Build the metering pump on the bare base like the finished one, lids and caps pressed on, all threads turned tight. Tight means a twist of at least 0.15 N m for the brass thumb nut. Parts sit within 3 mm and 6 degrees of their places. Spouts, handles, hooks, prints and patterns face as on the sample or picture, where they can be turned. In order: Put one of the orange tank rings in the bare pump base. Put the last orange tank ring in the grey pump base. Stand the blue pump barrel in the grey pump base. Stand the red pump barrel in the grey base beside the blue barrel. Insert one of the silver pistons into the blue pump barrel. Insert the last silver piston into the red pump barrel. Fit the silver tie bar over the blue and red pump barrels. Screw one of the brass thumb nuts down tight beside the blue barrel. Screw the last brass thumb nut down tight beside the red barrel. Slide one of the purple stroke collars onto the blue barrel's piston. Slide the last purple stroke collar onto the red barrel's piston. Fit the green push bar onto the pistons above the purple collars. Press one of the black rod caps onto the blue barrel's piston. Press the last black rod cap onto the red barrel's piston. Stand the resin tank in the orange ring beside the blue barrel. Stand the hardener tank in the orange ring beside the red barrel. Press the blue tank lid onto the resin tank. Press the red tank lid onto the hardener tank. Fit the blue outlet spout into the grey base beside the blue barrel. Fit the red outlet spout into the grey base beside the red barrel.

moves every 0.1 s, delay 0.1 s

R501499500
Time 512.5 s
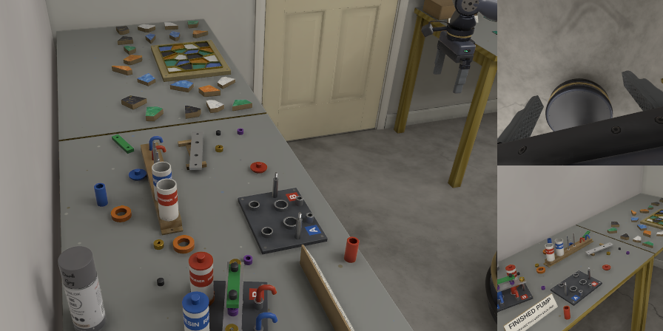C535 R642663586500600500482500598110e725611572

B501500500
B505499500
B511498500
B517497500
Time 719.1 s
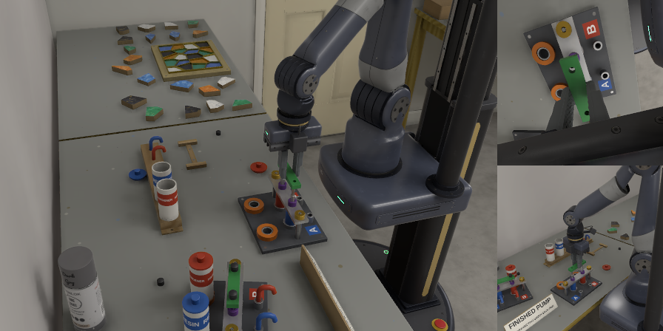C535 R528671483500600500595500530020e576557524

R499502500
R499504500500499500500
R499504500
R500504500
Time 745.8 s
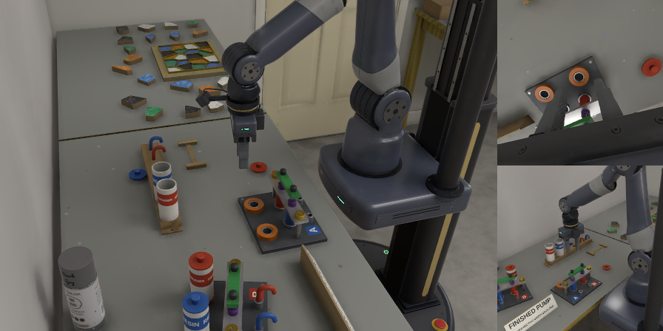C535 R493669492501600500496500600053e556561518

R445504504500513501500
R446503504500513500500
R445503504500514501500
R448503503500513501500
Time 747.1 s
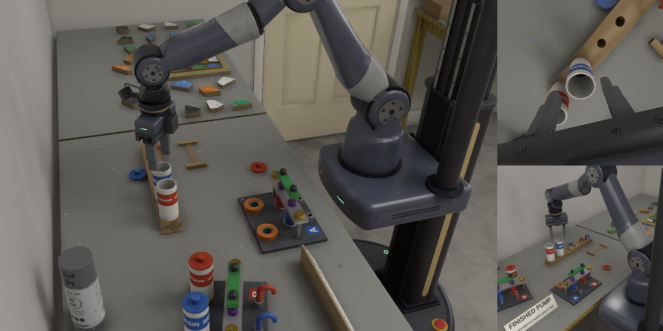C535 R455671493500600500527500596055e528576514

R502499500
hold
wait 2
R501505501
R501511501
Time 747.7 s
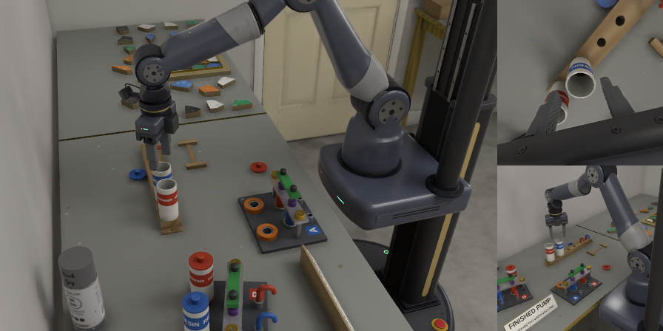C535 R456672493500600500527500596055e528576514

R501515501
R501516501
R501515501
R501512501
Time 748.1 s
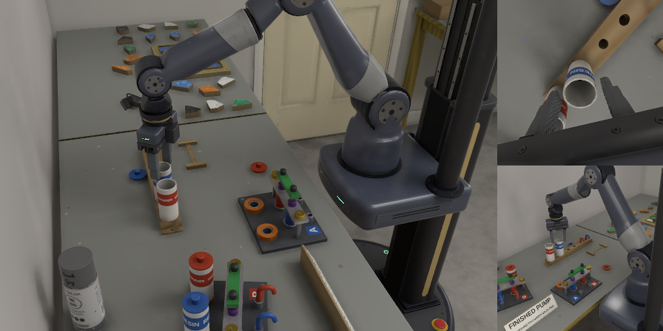C535 R456679493500600500527500596055e526578513

R501506500
hold
hold
R500499501500500500477
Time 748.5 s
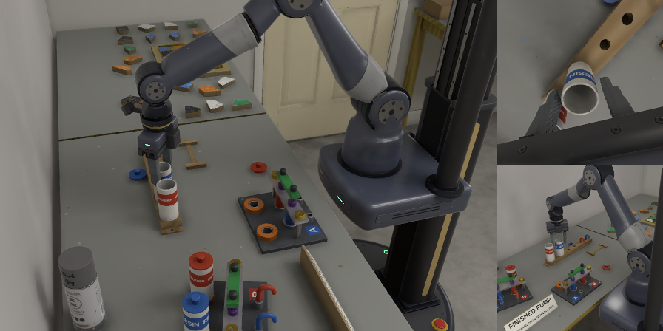C535 R456680493500600500527500596055e525578513

hold
hold
hold
hold
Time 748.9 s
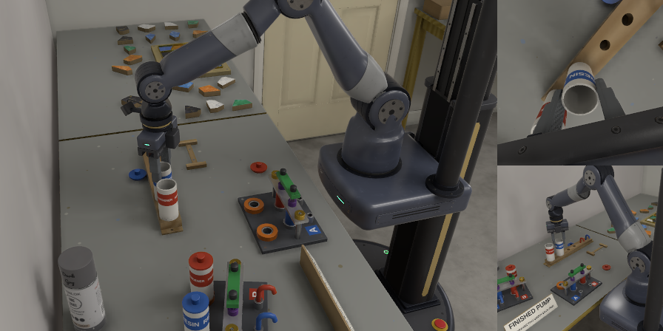C535 R456680493500600500527500596042e525578513

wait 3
R501489500
R502476500
R505463498
R510456496
R517451493
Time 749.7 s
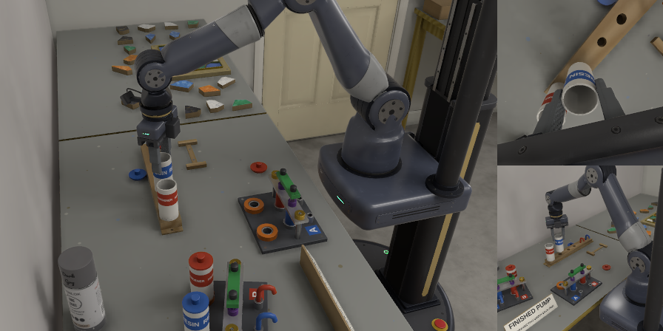C535 R457669492500600500527500596042e532573514

R523455491
R534472486
R543492481
R547507479
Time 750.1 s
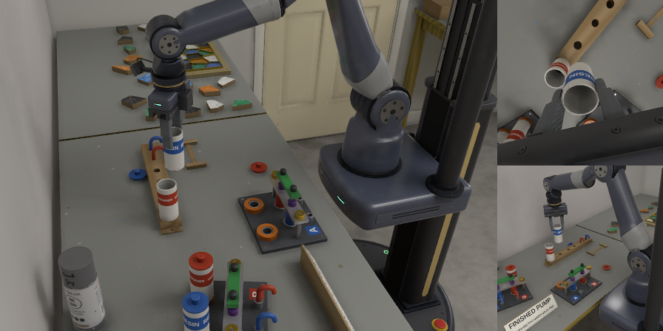C535 R469654487500600500527500596042e545566515

R547517479
R546521480
R546521480
R546521480
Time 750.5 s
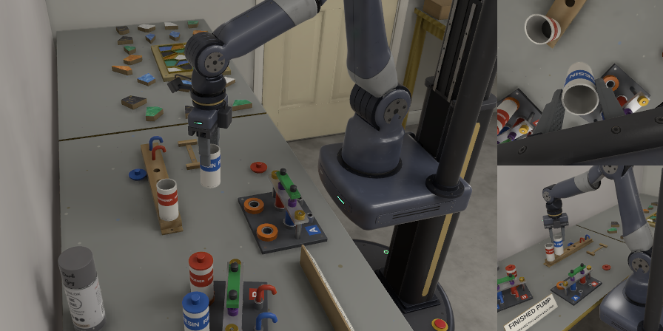C535 R489661479500600501527499596042e555562514

R547521479
R545520480
R543520481
R531519487
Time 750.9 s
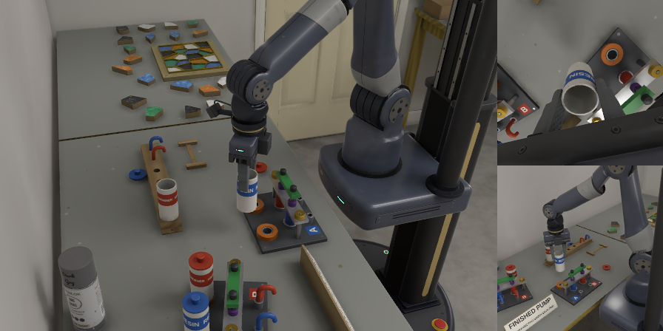C535 R510671470500600501527499596042e562561512

R518517493
R507510497
R502503499
R500499501500499500500
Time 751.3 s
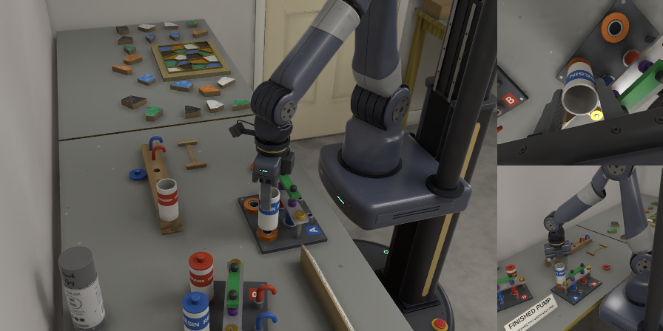C535 R517677467500600501527499596042e561561509

hold
hold
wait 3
R499500501
hold
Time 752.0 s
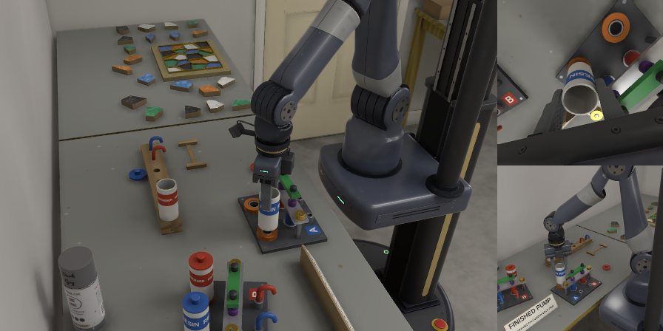C535 R517677467500600501526499596042e561561509

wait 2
R500500500
R500502500
R500504500
R500504501
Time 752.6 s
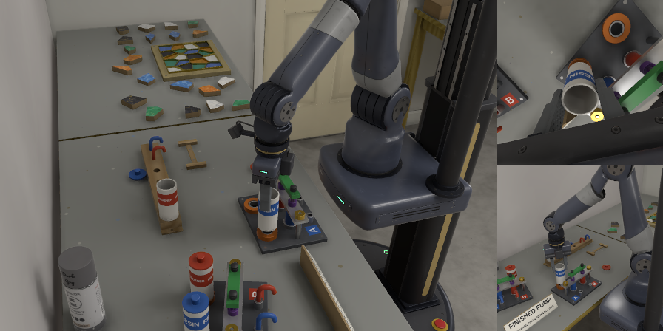C535 R516678467500600501526499596042e561561509

R501504501
R501504501
R500504501
R500502501
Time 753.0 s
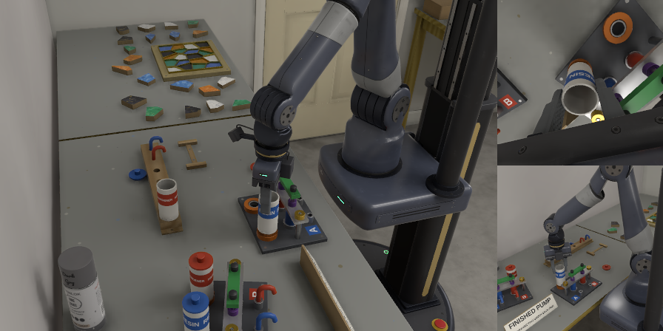C535 R516680467500600501526499596042e560562508

hold
hold
R500504501
R501508501
R501511501
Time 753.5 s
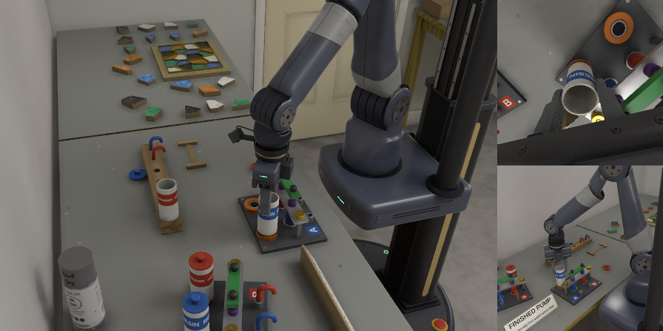C535 R516681467500600501526500596042e559562507

R501511501
hold
hold
hold
R500506501
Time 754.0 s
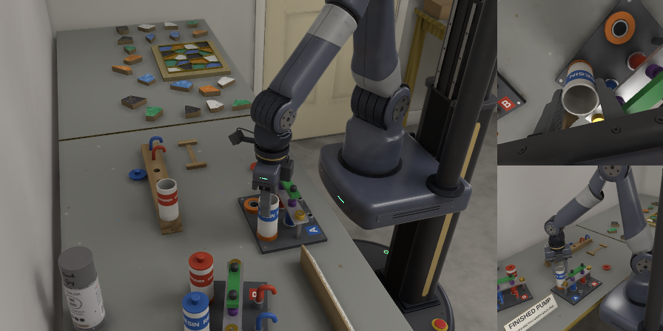C535 R516681467500600500526500596042e559562507

R500501501500500499510
R500500501
hold
hold
hold
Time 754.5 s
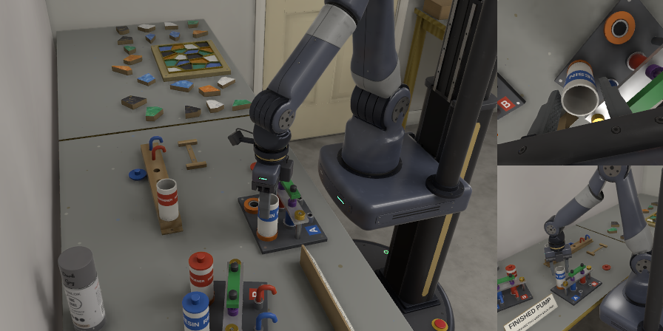C535 R516681467500600500526500596052e559562507

hold
R500496501
R500492501
R500486500
R498482501
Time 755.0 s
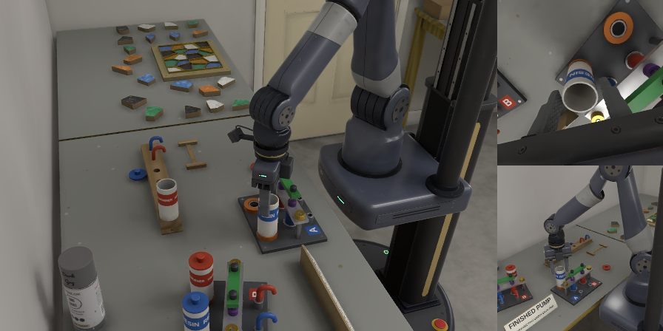C535 R516677467500600500526500596052e561561509

R489481503500498500500
R476482506500495500500
R462490509500492500500
R452497511500491500503
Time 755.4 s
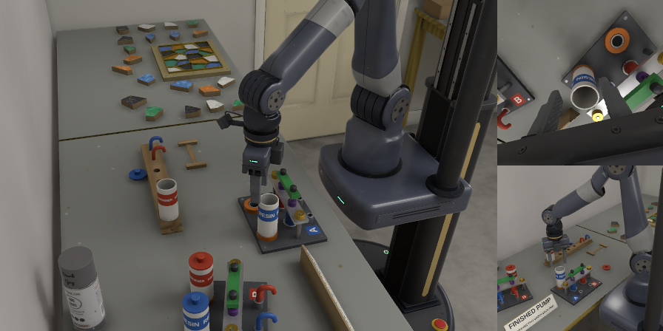C535 R504671469500600500518500598052e559562511

R448500511500490500500
R448500512500489501500
R448500512500489501500
R449499511500489500500
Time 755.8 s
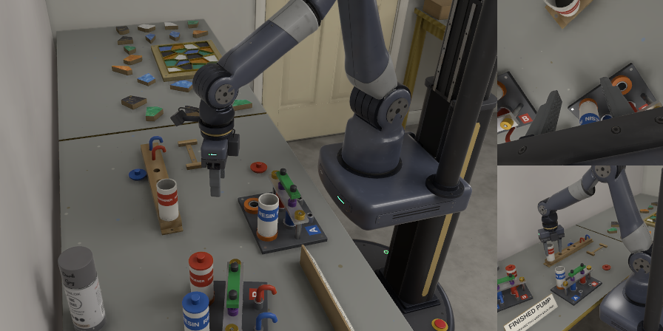C535 R484671473500600500504500600055e545567508

R451499511500490500500
R454500511500492501500
R463500508500493501500
R475500505500495501500
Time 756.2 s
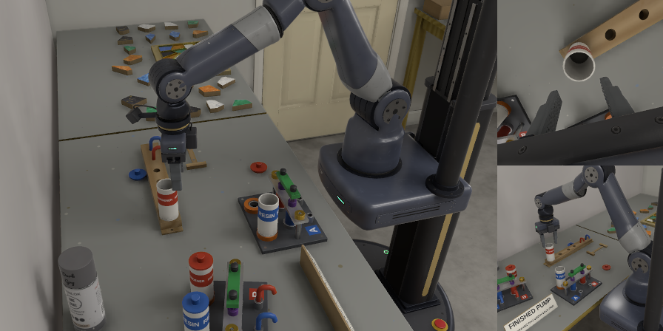C535 R464671476501600500491500600055e532575507

R488499503
R497499502
hold
hold
hold
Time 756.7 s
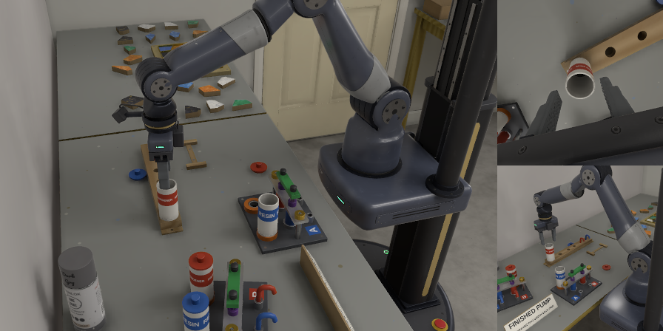C535 R461671477500600500489500599055e531576507

hold
R502499500
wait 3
R501505501
R501511501
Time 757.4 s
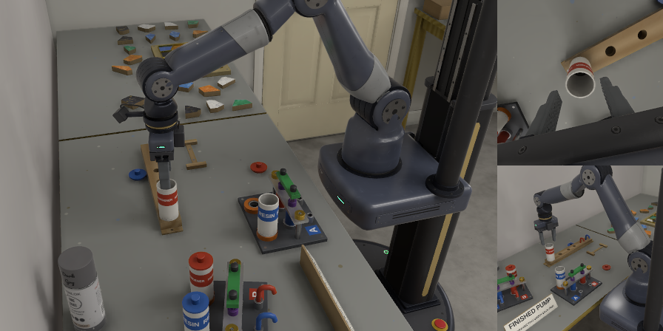C535 R461672477500600500489500599055e531576507

R500515501
R500516501
R501515501
R501512501
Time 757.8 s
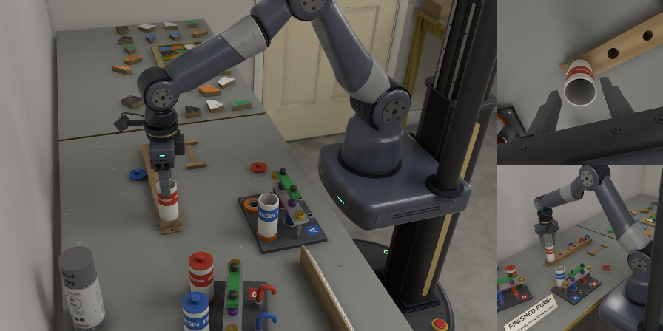C535 R461678477500600500489500599055e528578506

R501506500
hold
hold
R501499501500499500477
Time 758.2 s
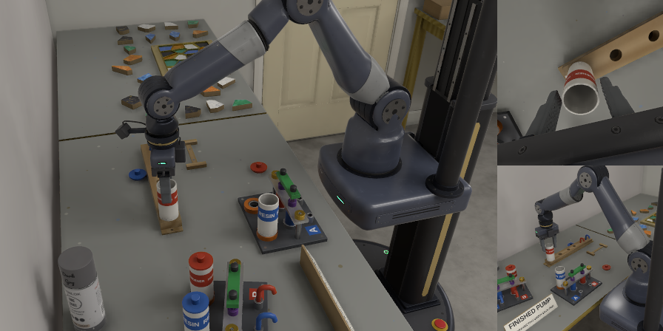C535 R461680477500600500489500599055e528579506

hold
hold
hold
hold
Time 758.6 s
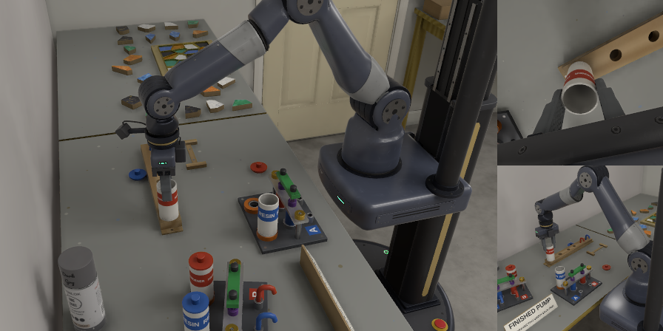C535 R461680477500600500488500599041e528579506

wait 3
R500491501
R502483501
R513480504
R526482506
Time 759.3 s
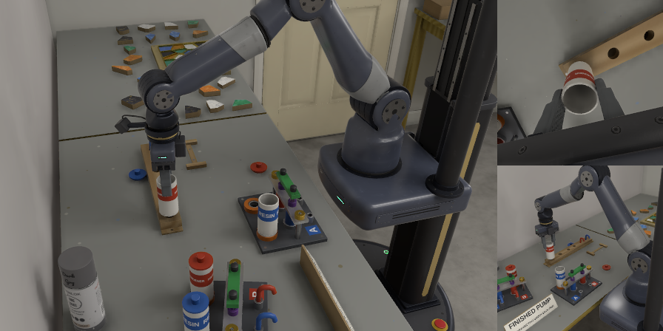C535 R465674478500600500488500599041e531576507

R537489509
R543497511
R547501512
R548501511
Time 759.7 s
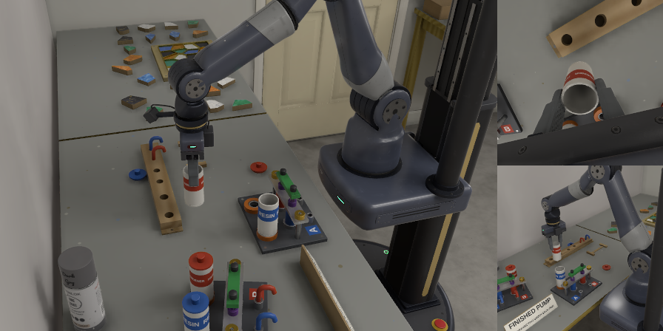C535 R483673483500600500488500599041e544567512

R547501511
R546501511
R545501511
R543502510
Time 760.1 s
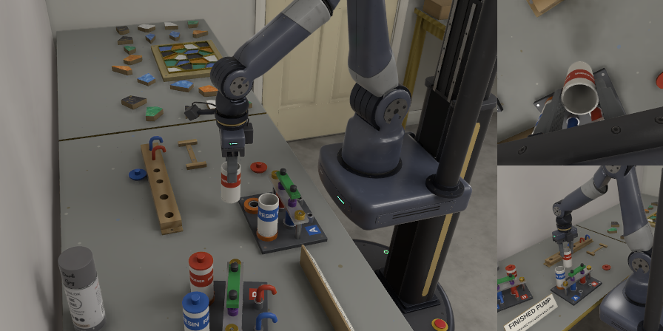C535 R501674487499600500488500599041e558561517

R530506508
R516509505
R506507502
hold
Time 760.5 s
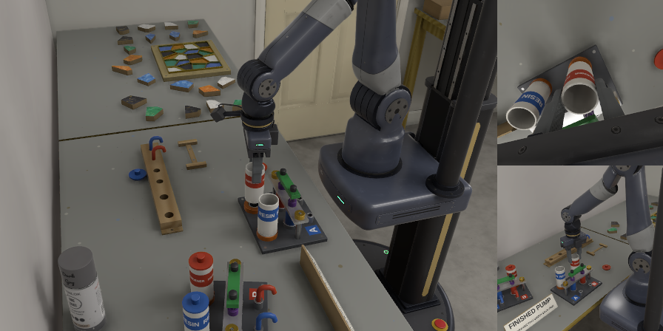C535 R509677489500600500488500599041e562559518

hold
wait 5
R500501501
R499503501
R499504501
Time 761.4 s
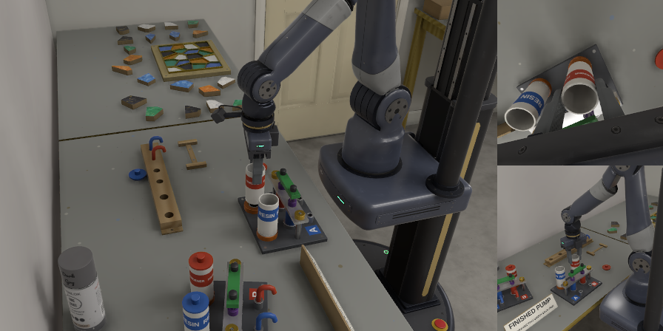C535 R509677489500600500488500599041e562560518

R500504501
R501504501
R501504501
R500503501
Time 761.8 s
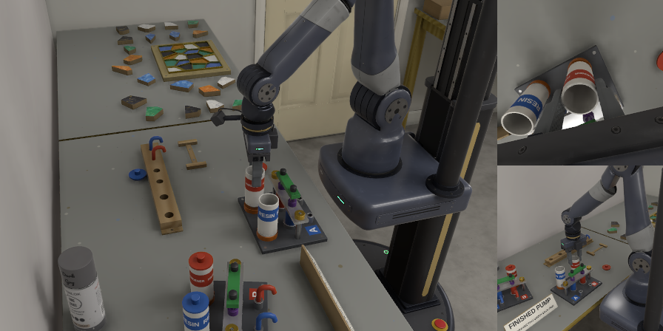C535 R509679489500600500488500599041e561560517

hold
hold
R500505501
R501509501
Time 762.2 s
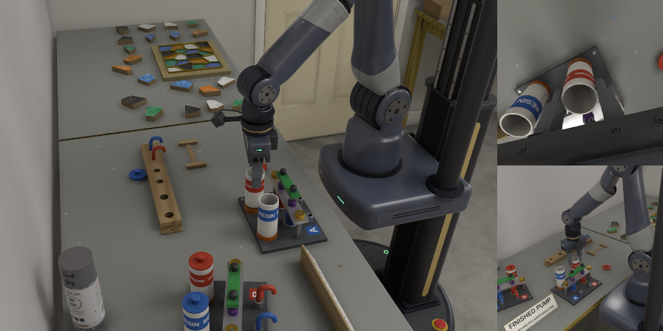C535 R509680489500600500488500599041e560560517

R501511501
R501511501
hold
R501511501
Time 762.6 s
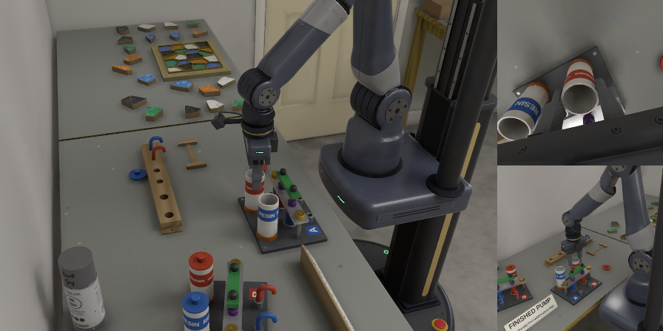C535 R509681489499600500489500599041e559560517

R501511501
hold
R501511501500499499500
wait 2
R501506501
R500501501500499499510
hold
R500500500
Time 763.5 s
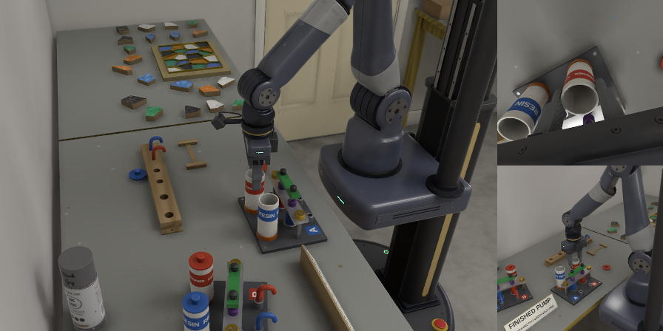C535 R509681490500600500488500599050e559561517

hold
hold
hold
R500494501
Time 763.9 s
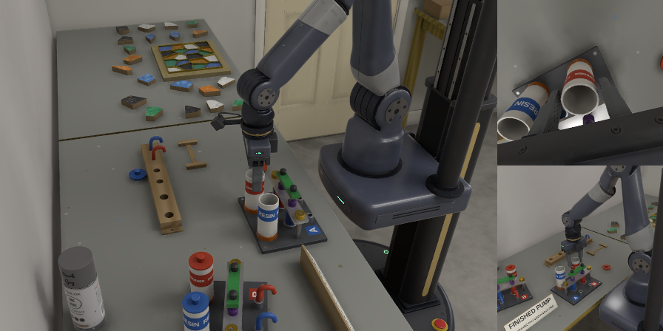C535 R509681489500600500488500599051e559560517

R500488501
R500481501
R498477502
R485480507500499500500
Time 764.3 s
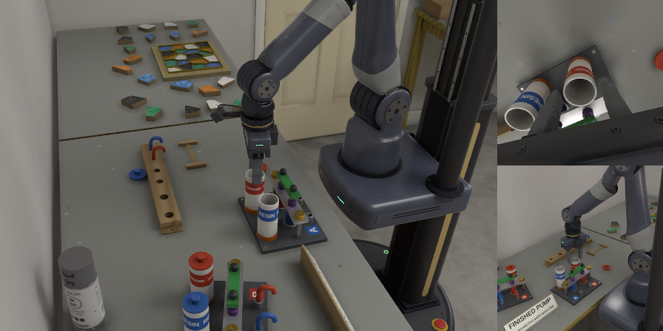C535 R508673490500600500487500599051e564559520

R469488514500498500500
R459500519500497500500
R454509521500497500476
R451514523500497500500
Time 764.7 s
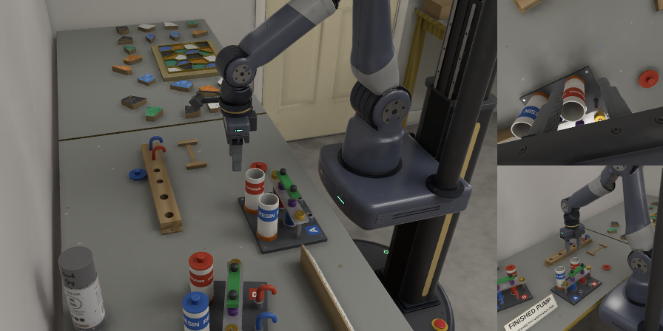C535 R492673497500600499484501599048e554562519

R451514523500496500500
R452514522501496501500
R451514522501496501500
R452514522500496501500
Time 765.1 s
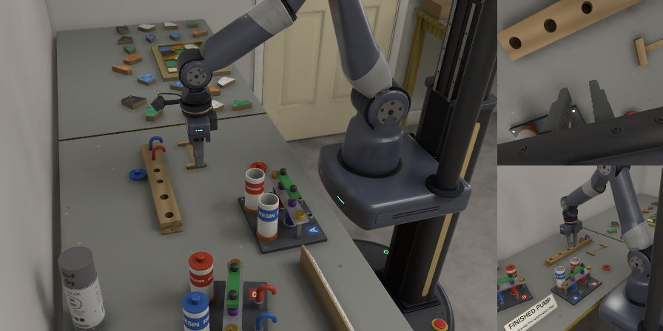C535 R471679506501600500478500598027e536570520

R452514522500497501500
R453514522500497501500
R452515522500496500500
R454516521500496500500
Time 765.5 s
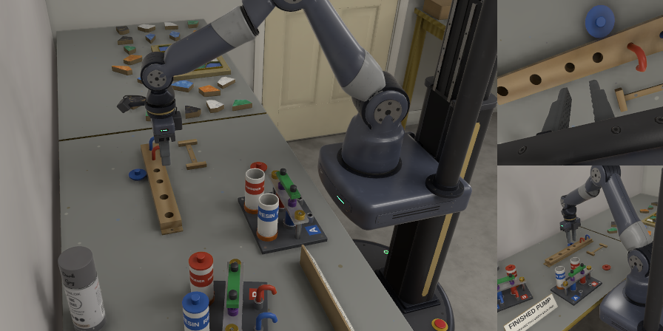C535 R449685515501600500473501596027e520582523

R457518520500497501500
R468518515500498501500
R481516509
R492509503
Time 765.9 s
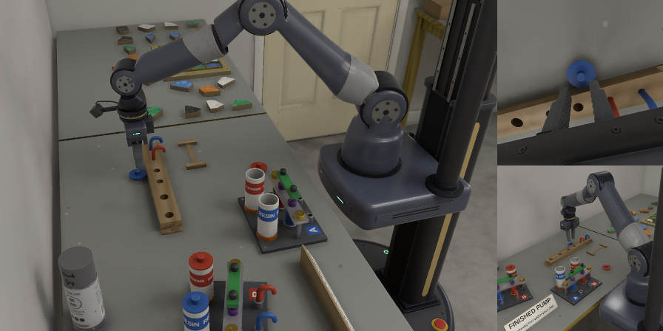C535 R435693521501600499470501595027e508594526

R498502501
hold
hold
hold
hold
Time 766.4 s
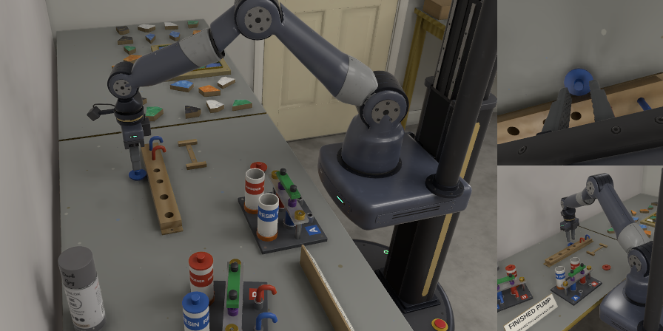C535 R434694521500600500470500595027e508595526

hold
R502499499
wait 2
R501499501
hold
R501502500
R501508499
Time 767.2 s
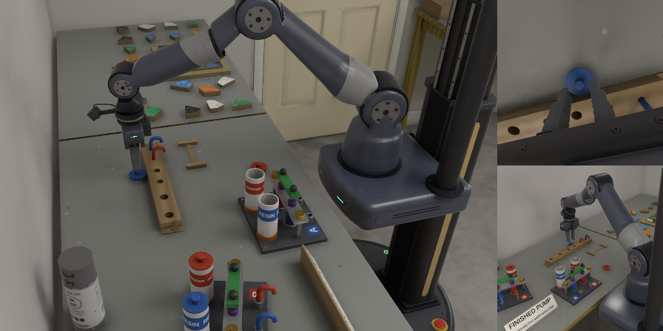C535 R434694521500600500470500595027e508595526

R501512499
R501513500
R501510500
hold
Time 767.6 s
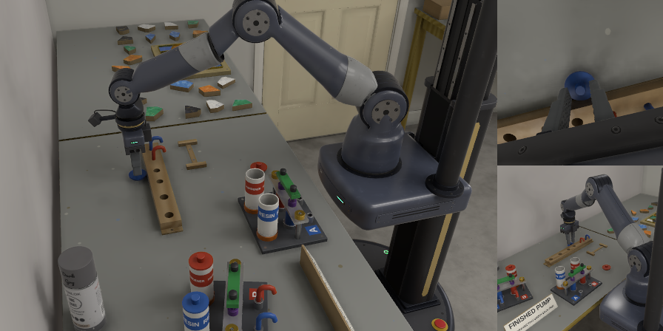C535 R434699521500600500470500595027e506597525

R501500500
hold
R501499501500499500480
hold
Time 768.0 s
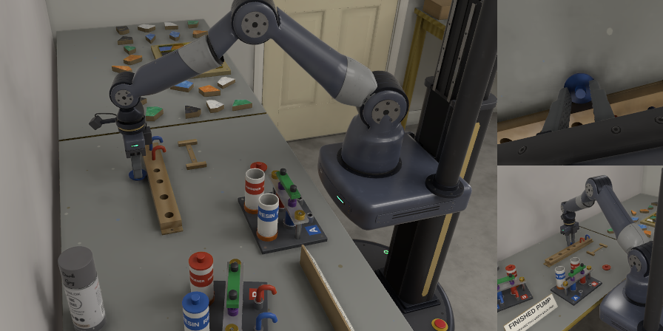C535 R434699521500600500469500595019e506597525

hold
hold
hold
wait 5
R501494500
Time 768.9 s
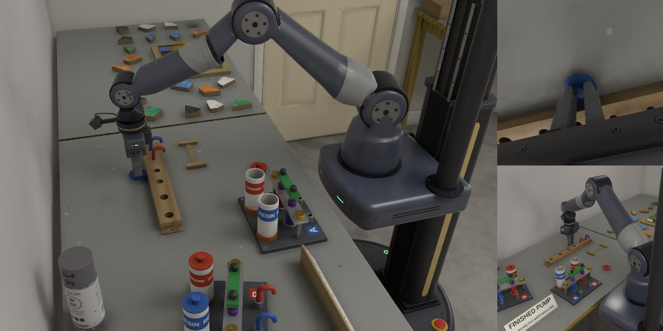C535 R434699521500600500469500595013e506597525

R501488500
R500480500
R502474499
R512472493
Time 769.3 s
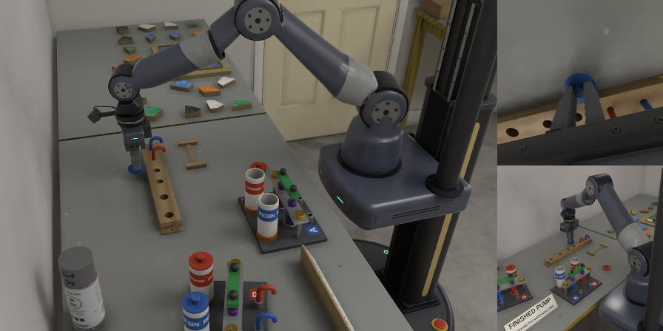C535 R434692521500600500469500595013e509594525

R523474485
R533480477
R539486474
R542488472
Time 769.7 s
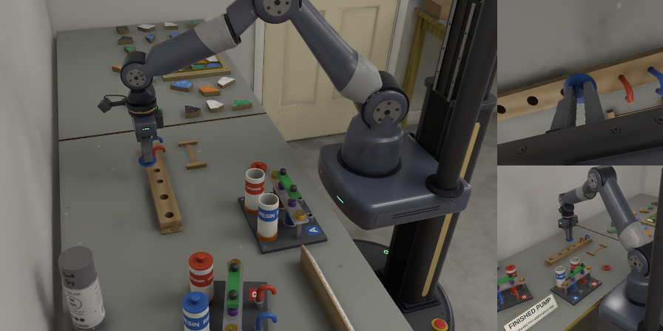C535 R448683512500600500469500595013e520582522

R543488471
R542488472
R542488473
R542488472
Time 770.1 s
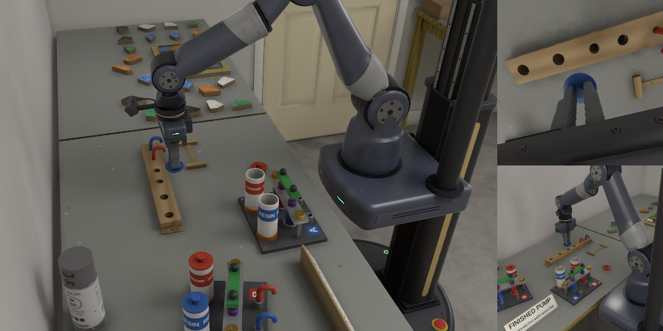C535 R466678500500600500469500595013e534572517

R542488472
R542489472
R542488472
R541488472
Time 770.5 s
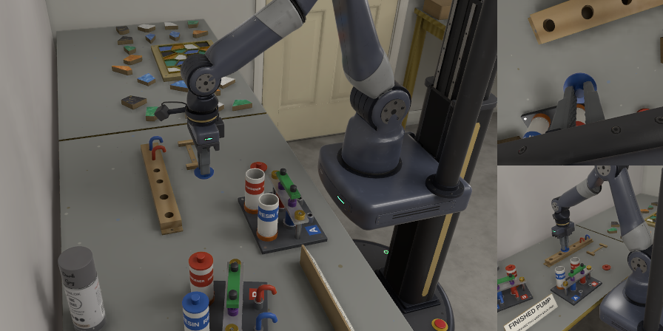C535 R487673486500600500469500595013e547565514

R542488472
R542489472
R542491472
R541494472
